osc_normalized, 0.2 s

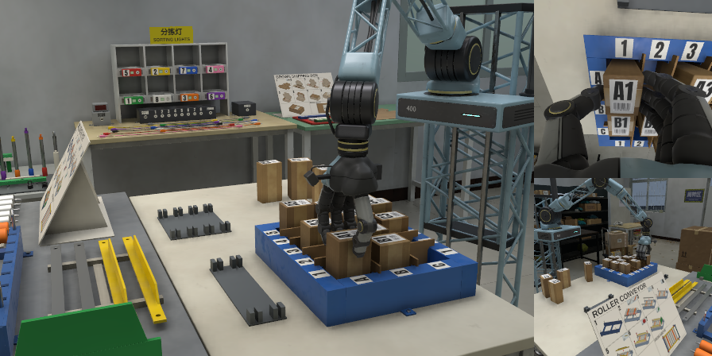R 783 276 141, 1 -1 -100, -30 -95 1, 53, tips 0 -39 175, 30 37 178, 0 37 178, -30 37 178. Camera 1575 1032 548, -59 -77 -25, -79 61 -2

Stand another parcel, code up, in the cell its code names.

[0.002, 0.003, -0.056, 0.000, 0.000, 0.000, 0.50, 0.000, 0.000, 0.000, 0.000, 0.000, 0.000, 0.000, 0.000, 0.000, 0.000, 0.000, 0.000]
